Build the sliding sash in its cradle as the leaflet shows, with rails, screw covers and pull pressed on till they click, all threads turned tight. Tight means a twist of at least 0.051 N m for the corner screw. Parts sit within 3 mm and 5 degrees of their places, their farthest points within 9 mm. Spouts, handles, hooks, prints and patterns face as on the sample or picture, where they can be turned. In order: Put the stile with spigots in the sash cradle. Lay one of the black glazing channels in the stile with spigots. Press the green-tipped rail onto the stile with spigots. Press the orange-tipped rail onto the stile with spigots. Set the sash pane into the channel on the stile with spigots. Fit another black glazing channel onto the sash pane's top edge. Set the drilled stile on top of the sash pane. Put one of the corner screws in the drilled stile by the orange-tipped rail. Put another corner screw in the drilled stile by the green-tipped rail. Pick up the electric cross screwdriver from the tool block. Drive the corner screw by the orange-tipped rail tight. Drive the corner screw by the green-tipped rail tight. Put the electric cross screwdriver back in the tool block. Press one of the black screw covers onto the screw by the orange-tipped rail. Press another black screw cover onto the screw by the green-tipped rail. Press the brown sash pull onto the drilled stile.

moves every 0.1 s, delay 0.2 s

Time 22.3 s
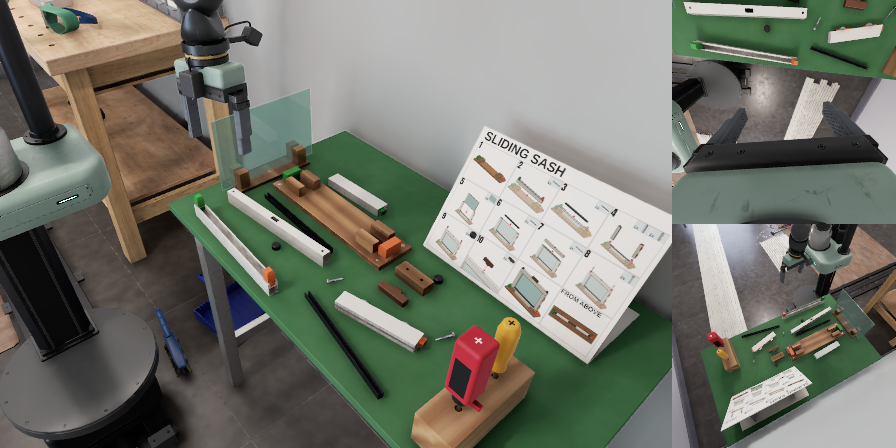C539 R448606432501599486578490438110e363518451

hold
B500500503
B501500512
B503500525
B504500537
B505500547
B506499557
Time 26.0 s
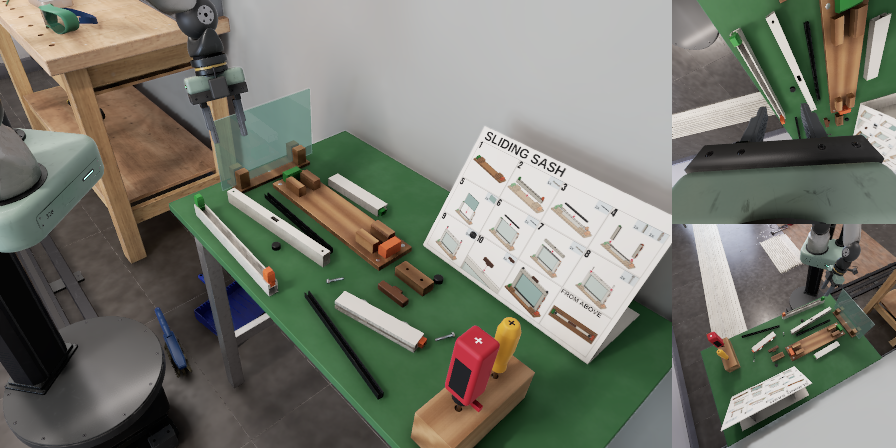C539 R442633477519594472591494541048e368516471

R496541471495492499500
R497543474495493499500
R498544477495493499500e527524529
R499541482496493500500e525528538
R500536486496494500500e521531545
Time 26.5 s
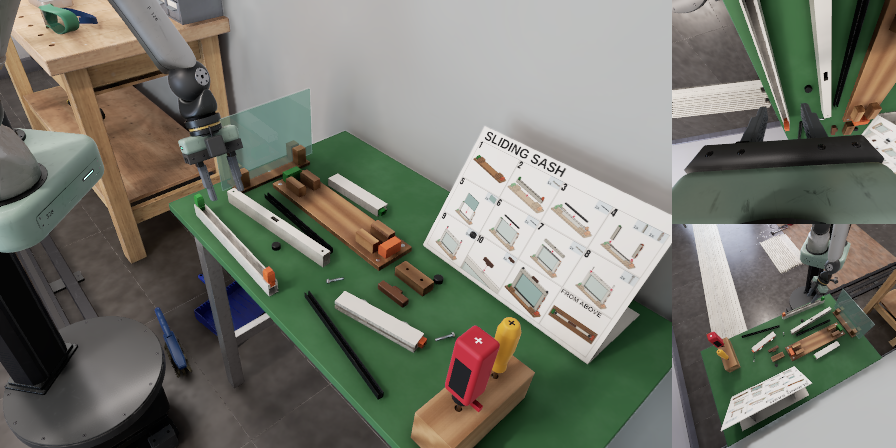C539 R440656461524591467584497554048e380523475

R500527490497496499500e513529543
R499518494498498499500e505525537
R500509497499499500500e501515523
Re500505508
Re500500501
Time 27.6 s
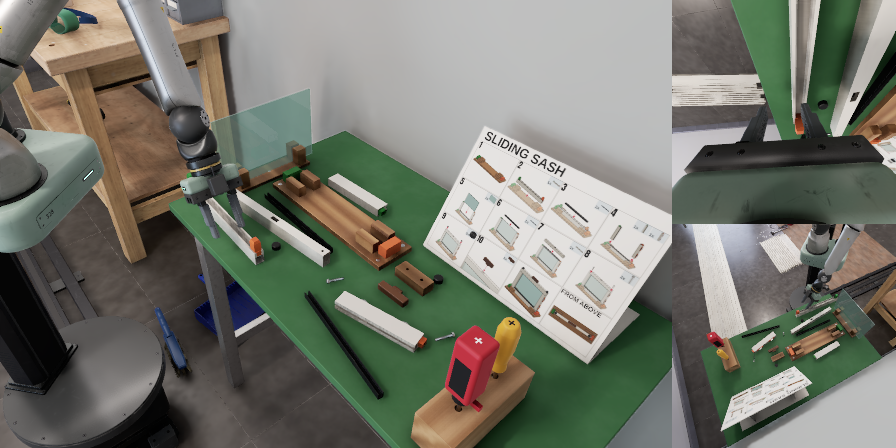C539 R440672455527589464579500561048e389539499

R489494527
R486493533
R485496535
R487501532
R492506522
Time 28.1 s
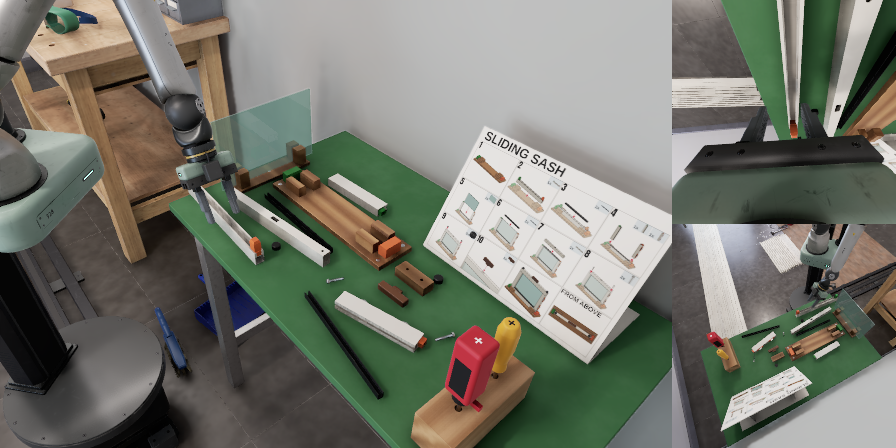C539 R435670466528589464579500561048e383535499

R496509512
R498507505
hold
hold
hold
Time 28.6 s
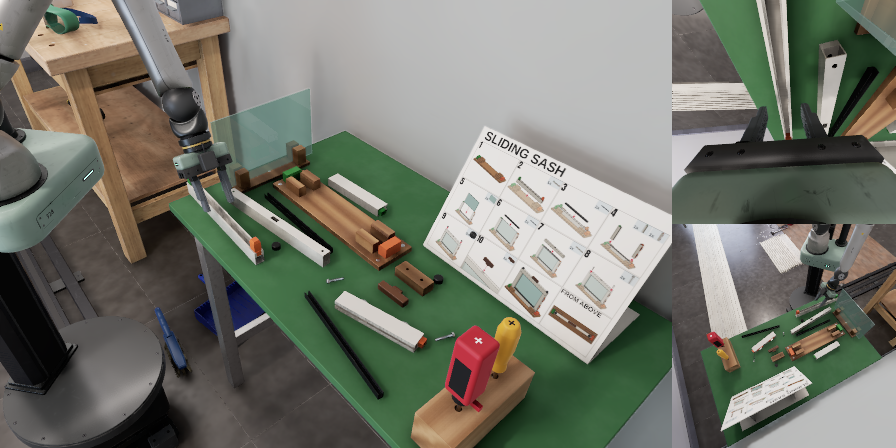C539 R431672477527589464580500561048e381536505

R502509499
R503517497
R503518497
R502515497
R501512498
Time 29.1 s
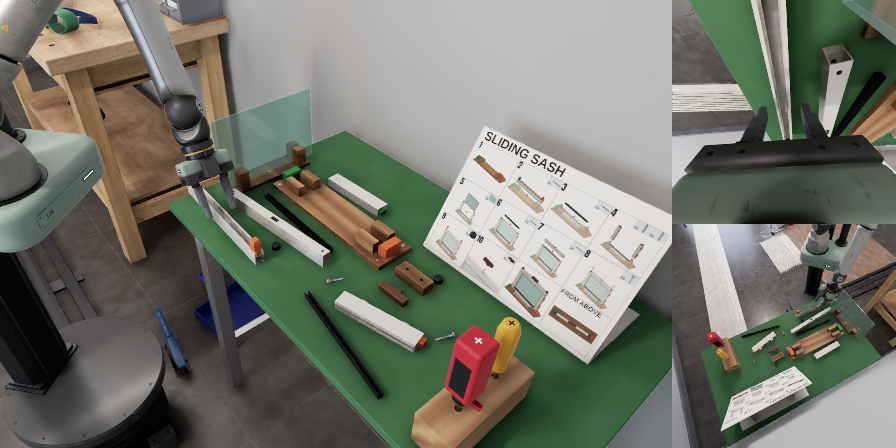C539 R432677476527589464580500561048e382540508

R501510498
R501506498
hold
hold
R500500500500500500460
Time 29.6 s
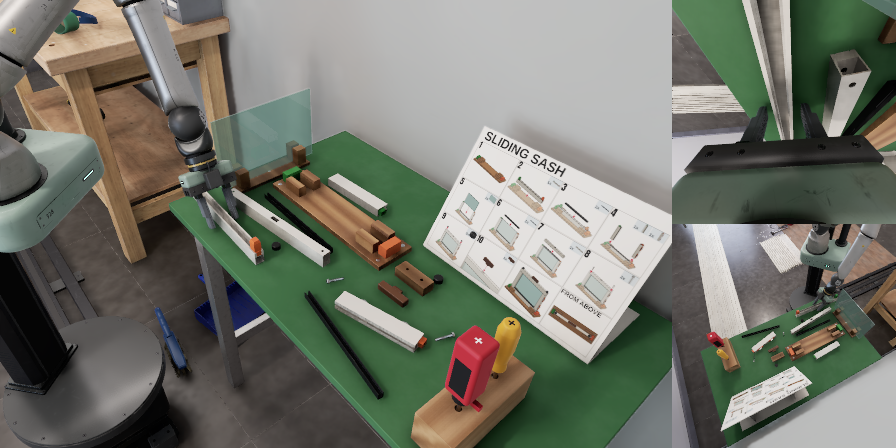C539 R432682475527589464579500561048e384548515

R500500500500500500460
R500500500500500500467
hold
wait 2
R501491500
R502482498
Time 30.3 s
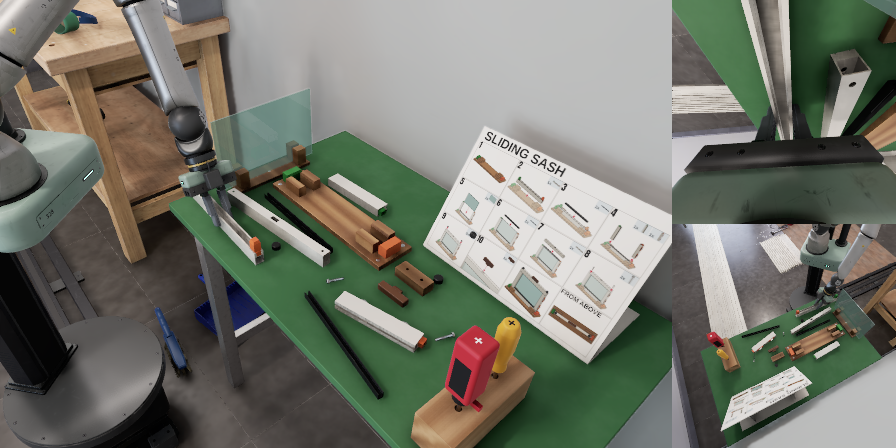C539 R432682475527589464579500561021e384548515

R509475493
R518472491500499500500
R530473490
R539476491
R545481494
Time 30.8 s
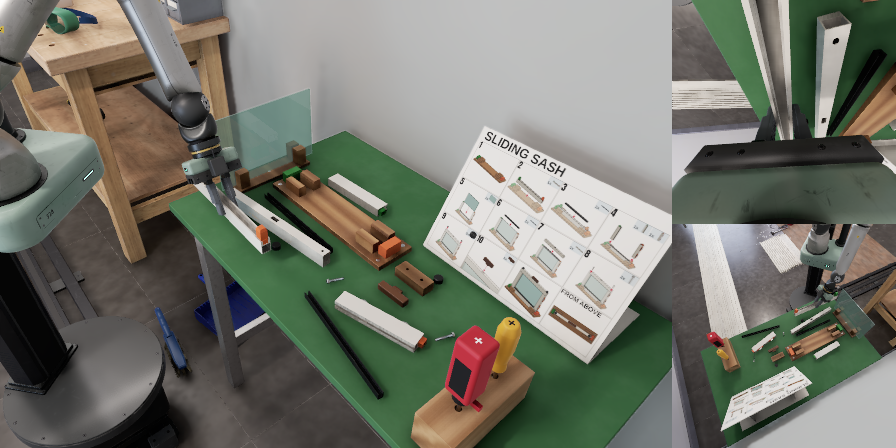C539 R438671472528589464579500561021e385537501

R547485496500499499500
R548489499
R548493501
R549496504500499500500
R548499507
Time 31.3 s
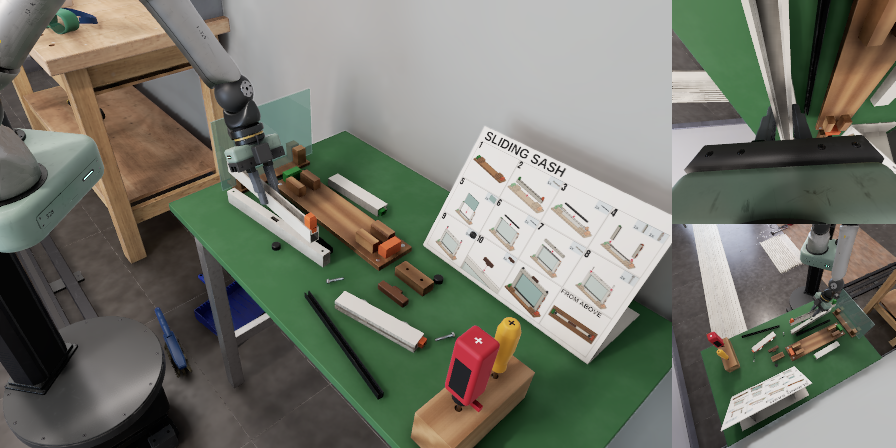C539 R461663469528589464578500562021e394536482

R547503511
R545507515
R538510517500499499500
R529512519
R518511517
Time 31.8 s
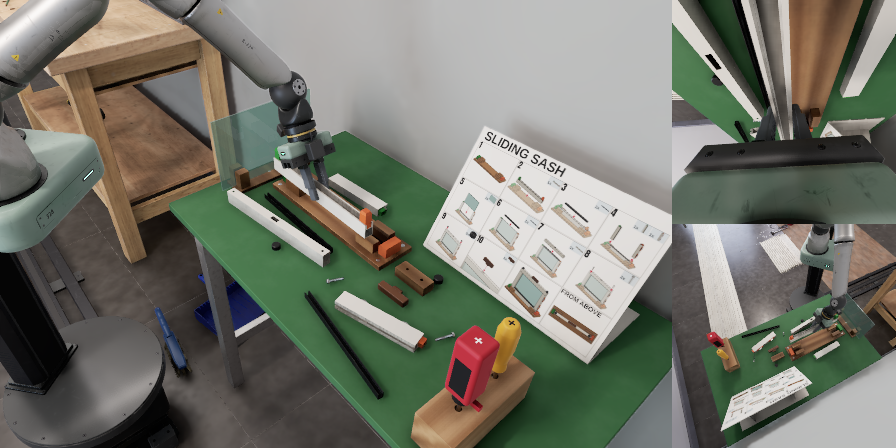C539 R490665475528589464578501563021e408549477

R510509513
R504504507
hold
hold
hold
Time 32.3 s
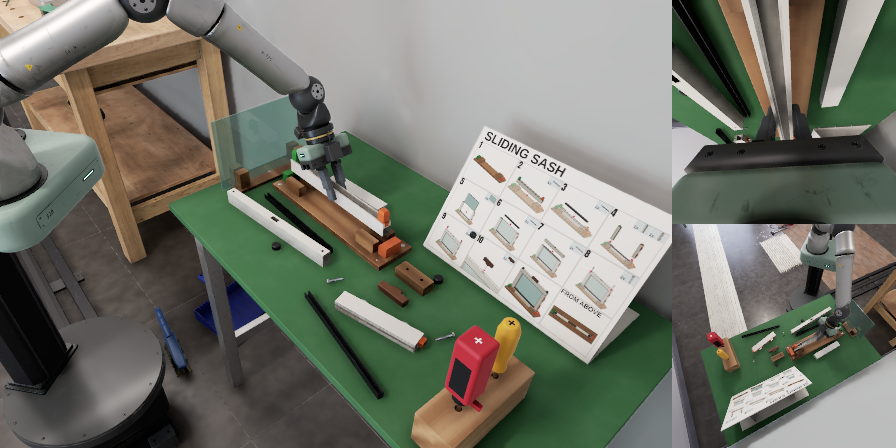C539 R497670481529589465578500563021e413560480

R500503499
R500507499
R500510499500499500500
R500512500
R500513499
R500512499500500500500
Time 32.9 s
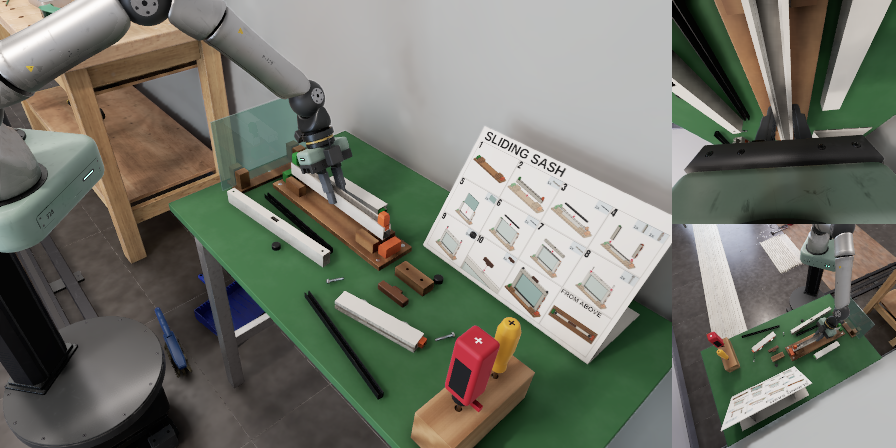C539 R497672481529589465577500564021e414562481

R500509500
R500507500
R500503500
hold
hold
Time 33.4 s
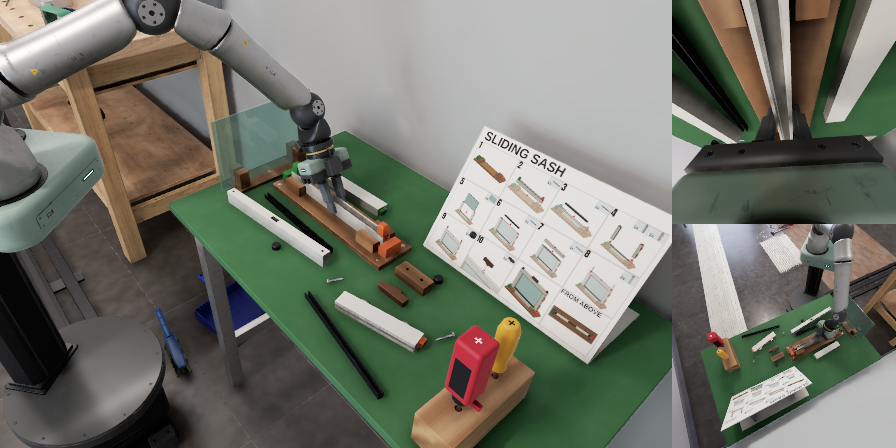C539 R497679481529589465577500564021e416566482

R500500500500500500517
hold
hold
R499501500
hold
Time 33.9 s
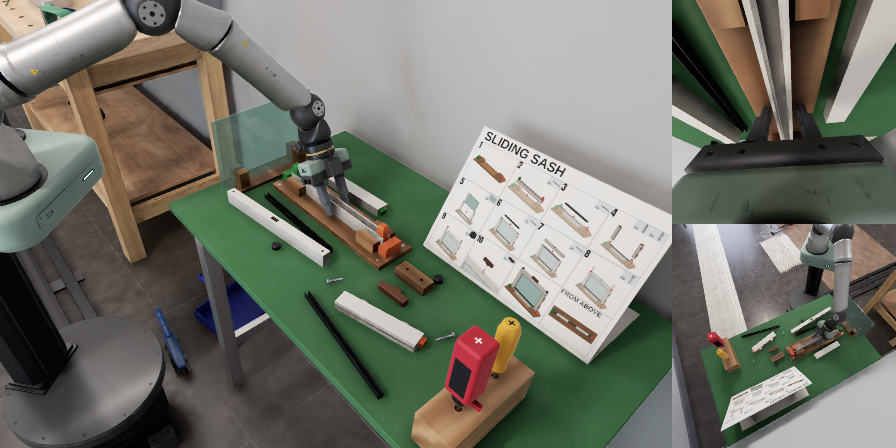C539 R497679481529589465577500564038e416566482

hold
hold
R499490502
R496480503
R489474503
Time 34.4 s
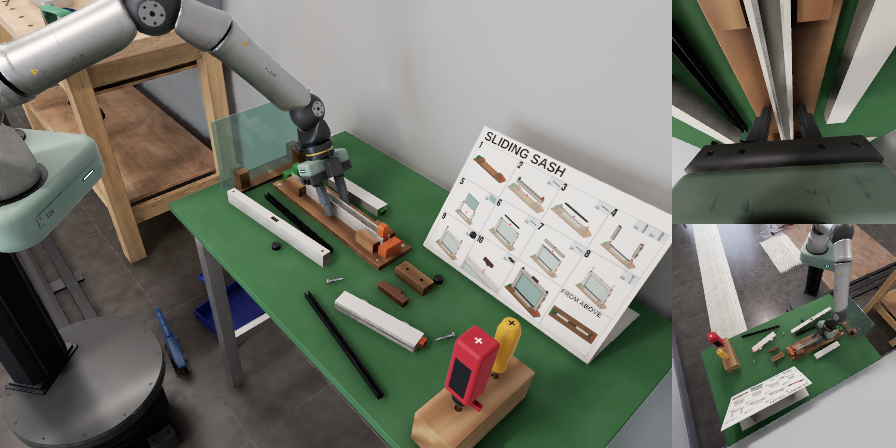C539 R497679481529589465577500564038e416566482

R481475502499501500500
R469480498498501499500
R459490495498501498500
R459500492498501499500e478478516
R465508492498501499500e485489517
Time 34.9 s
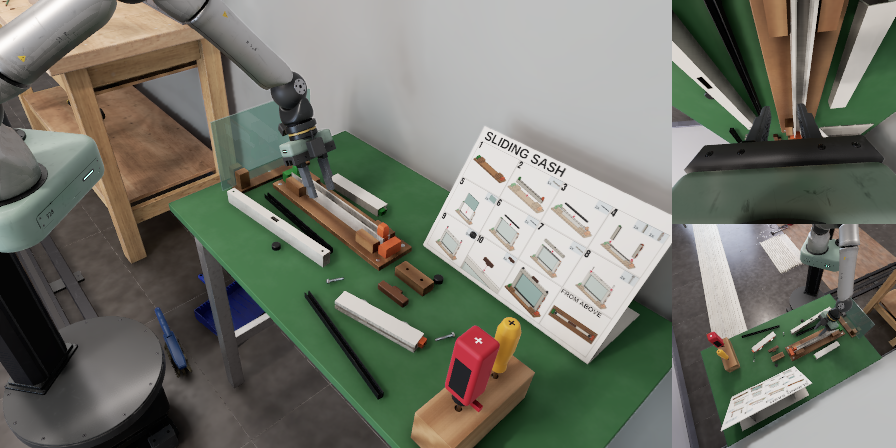C539 R486667481530588464578500563038e408553483

R477512493e493497513
R488512494499501500500e499503509
R495508497e501504505
Re500502501
R500500500
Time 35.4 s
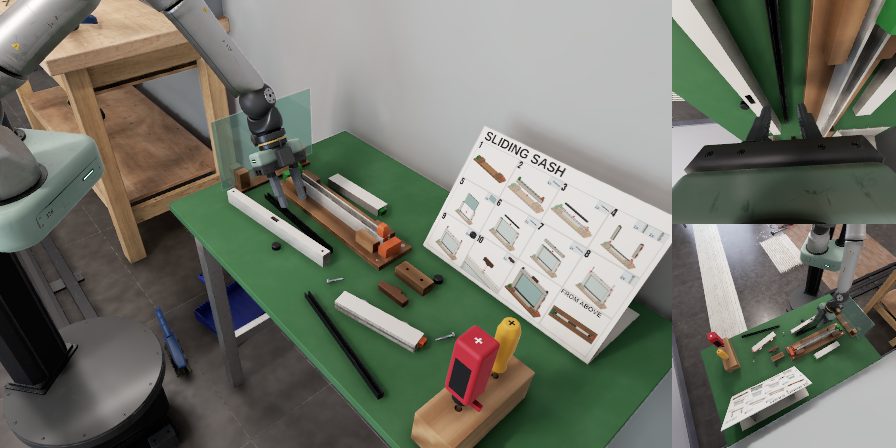C539 R472671477531587461579500562038e401547490

hold
R500501499
R501509498
R503516496
R504518496
R503515496
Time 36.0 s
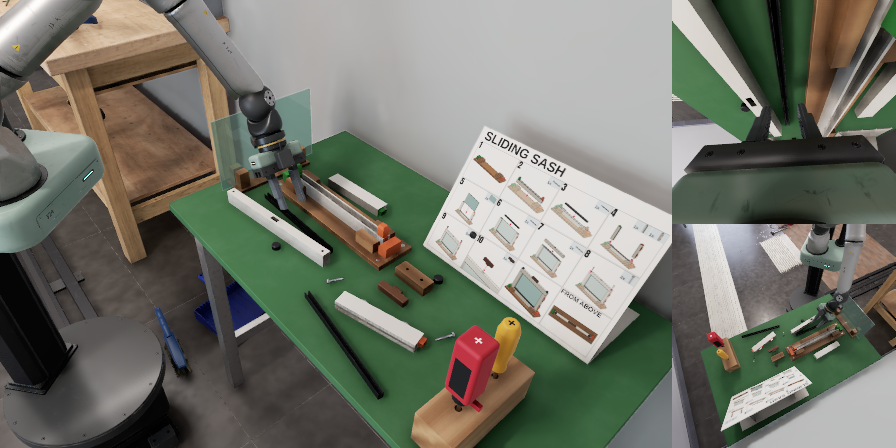C539 R472673477531587461579500562038e402549491

R502513498
R501510498
R500506499
hold
hold
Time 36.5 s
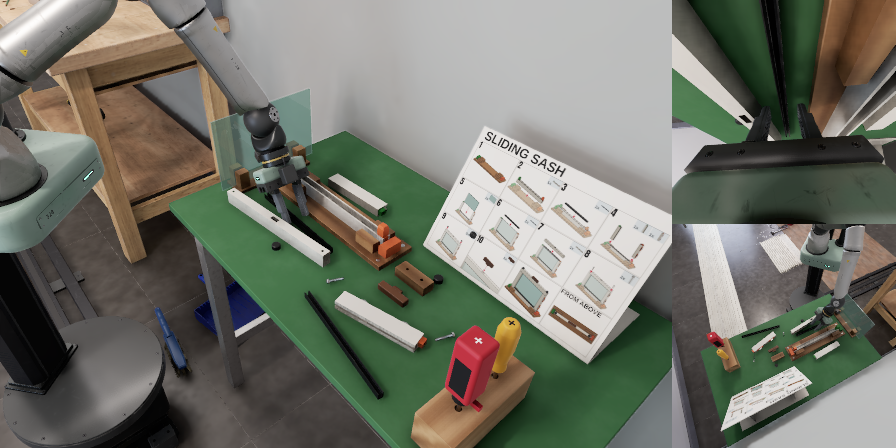C539 R474681475530587461579500562038e406555492

R500500500500500500494
hold
hold
R500500500500500500494
hold
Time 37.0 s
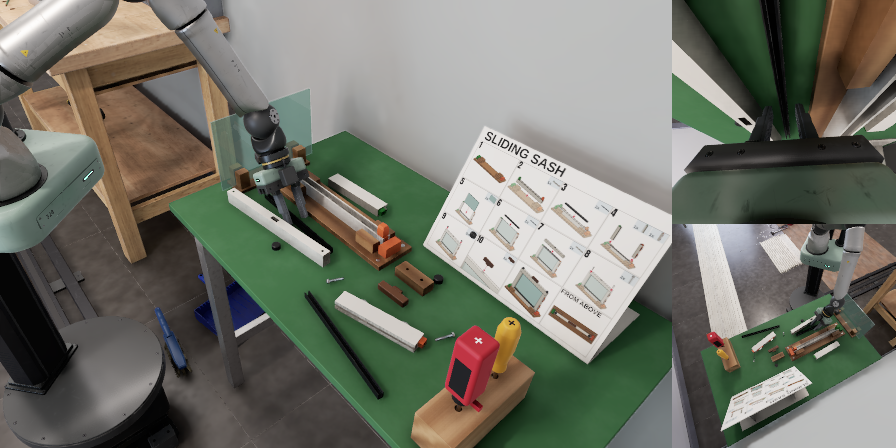C539 R474682475531587461579500562032e406555493

R500500500500500500494
hold
R500500500500500500494
hold
R500500500500500500495
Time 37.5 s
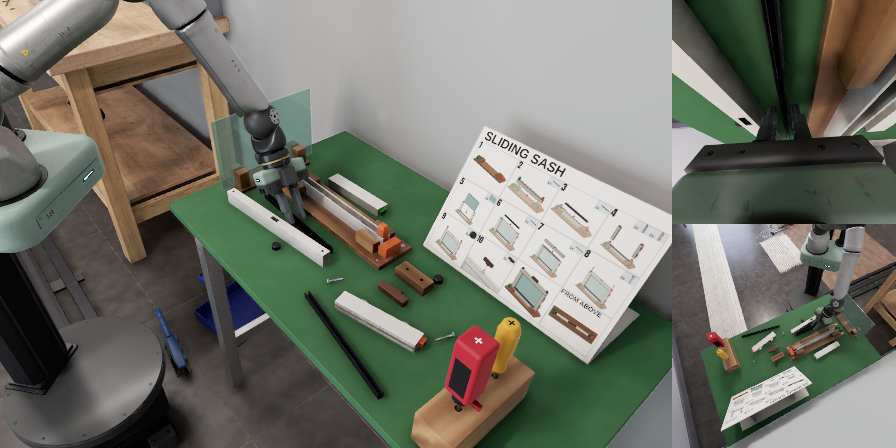C539 R474682475531587461579500562014e406555493

hold
R500500500500500500497
hold
hold
R500500500500500500497
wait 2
R501491500
R502482500
R506475501
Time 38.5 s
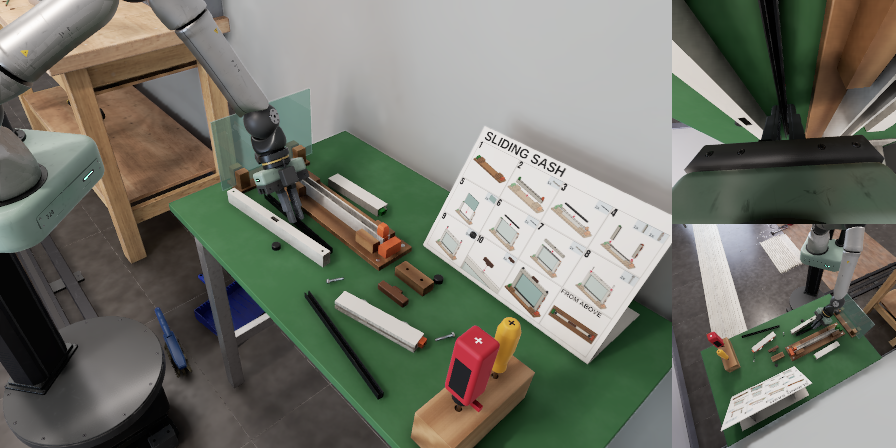C539 R474682475531587461579500562010e406555493

R511471504
R519466505500499500500
R525465506
R532471508
R536481510500499500500
